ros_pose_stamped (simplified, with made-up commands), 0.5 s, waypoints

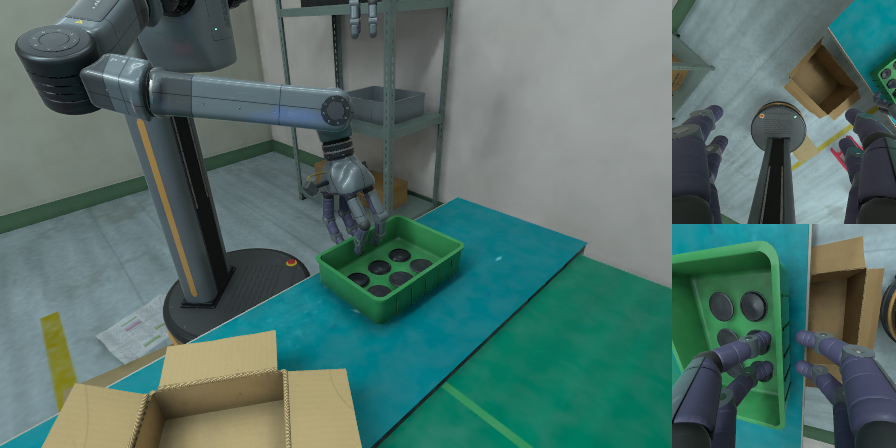R 525 -501 45, 18 -18 -97, -68 69 -26, 30, tips 22 -25 176, 22 25 176, -22 25 176, -22 -25 176. L 534 -44 409, 0 0 -100, 0 -100 0, 151, tips 22 88 176, 22 -88 176, -22 -88 176, -22 88 176. Camera 563 -1158 467, -11 86 -50, 99 9 -6
right_pose: {position: {x: 0.5247, y: -0.5014, z: 0.0446}, orientation: {x: -0.378, y: 0.917, z: -0.120, w: 0.049}}
right_gripper: {position: 0.0301}
right_thumb: {thumb_x: 0.0221, thumb_y: -0.0246, thumb_z: 0.1758}
right_index: {index_x: 0.0221, index_y: 0.0247, index_z: 0.1761}
right_middle: {middle_x: -0.0221, middle_y: 0.0247, middle_z: 0.1761}
right_ring: {ring_x: -0.0221, ring_y: -0.0247, ring_z: 0.1761}
left_pose: {position: {x: 0.5344, y: -0.0437, z: 0.4095}, orientation: {x: 1.000, y: 0.001, z: -0.001, w: 0.000}}
left_gripper: {position: 0.1513}
left_thumb: {thumb_x: 0.0221, thumb_y: 0.0876, thumb_z: 0.1759}
left_index: {index_x: 0.0221, index_y: -0.0876, index_z: 0.1759}
left_middle: {middle_x: -0.0221, middle_y: -0.0876, middle_z: 0.1759}
left_ring: {ring_x: -0.0221, ring_y: 0.0877, ring_z: 0.1759}

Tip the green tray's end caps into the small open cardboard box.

right_pose: {position: {x: 0.5247, y: -0.5018, z: 0.0373}, orientation: {x: -0.382, y: 0.915, z: -0.118, w: 0.050}}
right_gripper: {position: 0.0121}
right_thumb: {thumb_x: 0.0221, thumb_y: -0.0148, thumb_z: 0.1758}
right_index: {index_x: 0.0221, index_y: 0.0153, index_z: 0.1761}
right_middle: {middle_x: -0.0221, middle_y: 0.0153, middle_z: 0.1761}
right_ring: {ring_x: -0.0221, ring_y: -0.0153, ring_z: 0.1761}
left_pose: {position: {x: 0.5344, y: -0.0435, z: 0.4096}, orientation: {x: 1.000, y: 0.001, z: -0.001, w: 0.000}}
